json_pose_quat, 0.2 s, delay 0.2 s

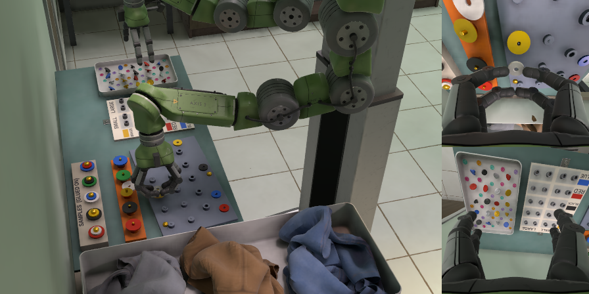R 395 -419 164, 0 0 -100, 0 100 0, 126, tips 18 -74 147, 18 74 147, -18 74 147, -18 -74 147. L 509 106 58, 3 23 -97, -99 13 0, 19, tips 18 18 131, 18 -17 131, -18 -8 127, -18 8 127. Base. Camera 803 1208 1174, -30 -70 -65, -92 38 0
{"right": {"position": [0.395, -0.419, 0.164], "rotation": [0.000, 0.000, -1.000, -0.001], "gripper": 0.126, "thumb": [0.018, -0.074, 0.147], "index": [0.018, 0.074, 0.147], "middle": [-0.018, 0.074, 0.147], "ring": [-0.018, -0.074, 0.147]}, "left": {"position": [0.509, 0.106, 0.058], "rotation": [0.088, -0.656, 0.745, 0.080], "gripper": 0.019, "thumb": [0.018, 0.018, 0.131], "index": [0.018, -0.017, 0.131], "middle": [-0.018, -0.008, 0.127], "ring": [-0.018, 0.008, 0.127]}, "base": [0.000, 0.000, 0.000]}

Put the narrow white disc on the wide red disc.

{"left": {"position": [0.582, 0.166, 0.059], "rotation": [0.092, -0.656, 0.745, 0.079], "gripper": 0.004, "thumb": [0.018, 0.012, 0.128], "index": [0.018, -0.007, 0.126], "middle": [-0.018, -0.007, 0.127], "ring": [-0.018, 0.007, 0.128]}}
